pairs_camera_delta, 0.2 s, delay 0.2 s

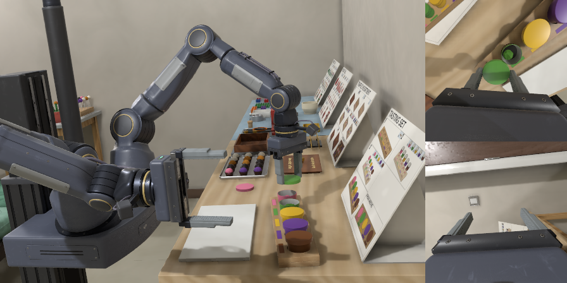R 17 80 801, 96 -2 -30, 9 97 22, 110. L 216 99 1317, 9 97 23, -78 21 -58, 60. Base. Camera 520, -9 -97 -22

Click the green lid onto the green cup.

R: position x=+0 y=+0 z=+0 | L: position x=-9 y=+11 z=-43 rotation rx=-0.2 ry=+0.1 rz=+0.0 grip=-9 | base forward=+0 left=+0 turn_left=+0.0
